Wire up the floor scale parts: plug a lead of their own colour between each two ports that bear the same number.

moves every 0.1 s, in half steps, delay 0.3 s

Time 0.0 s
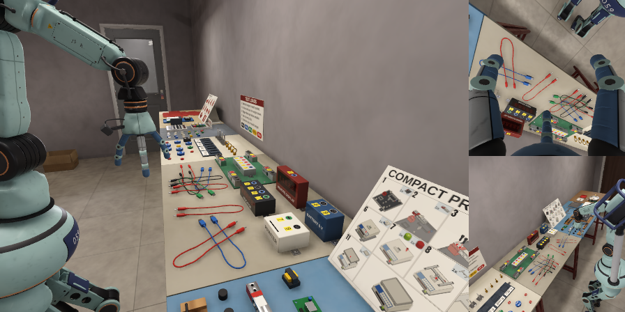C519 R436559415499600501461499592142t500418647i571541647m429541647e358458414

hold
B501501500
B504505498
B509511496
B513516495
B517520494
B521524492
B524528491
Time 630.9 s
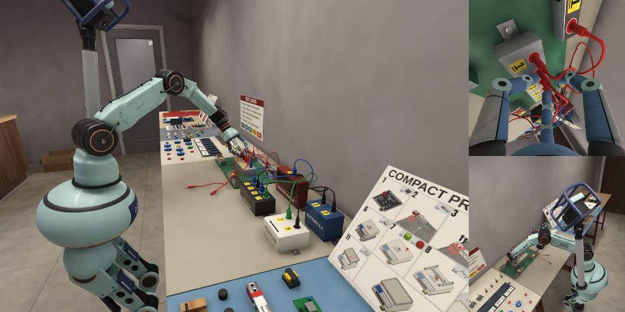C519 R511600561554578469569438463032t500476646i521513646m479512647e432507521

R475420480496490504500
R467404464487482509500
R465416451477476518500
R468436444468472526500
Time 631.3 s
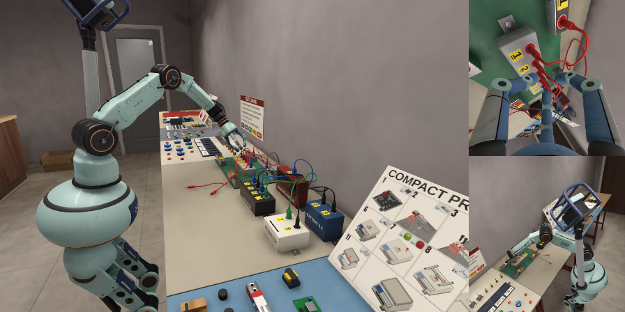C519 R508588560555578471570438465032t500476646i521513646m479512647e428497517

R472454442466470530500
R476468444468470530500
R476476444470470532500
R478480446470472534500
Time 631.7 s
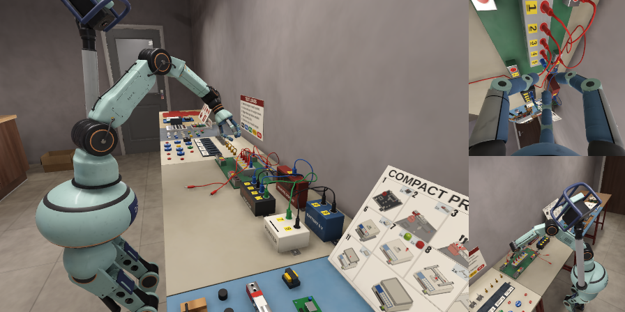C519 R501573548549581466584446494032t500476646i521513646m479512647e423485508

R480486446471472536500
R482492449473472538500
R482494449475472538500
R481496451479472539500
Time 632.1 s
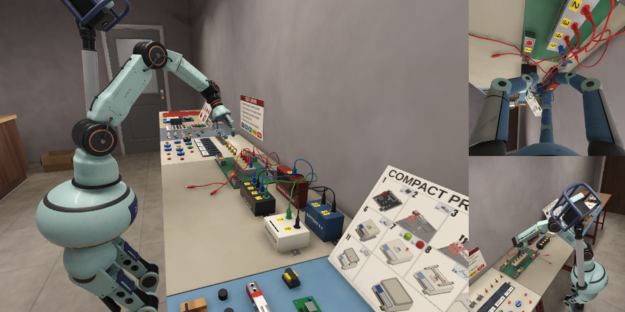C519 R495569536537583458593471524032t500476646i521513646m479512647e422480502

R481500451481472541500
R484504449483472543500
R484508447485474545500
R484512449487476545500
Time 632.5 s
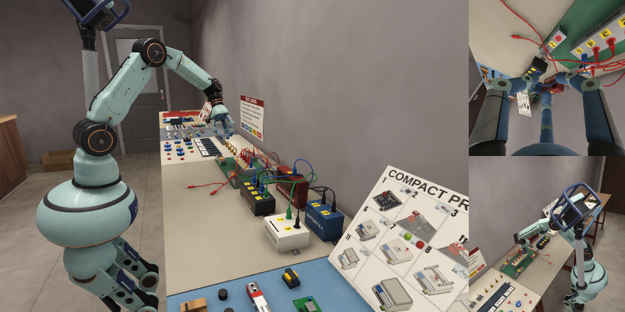C519 R491568525522584451589504546032t500476646i521512646m479512647e423479498

R484516449489476545500
R484520447491476547500
R484526447492478550500
R484536447494482550500
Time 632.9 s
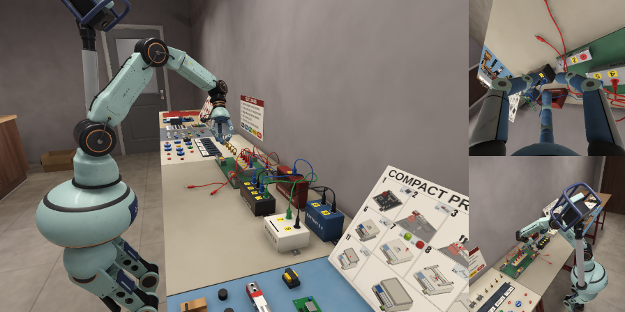C519 R487570513503584445571537560032t500476646i521512646m479512647e426480496

R486558447495486548500
R487574451493490544500
R490568467494496532500
R495552486495500516500
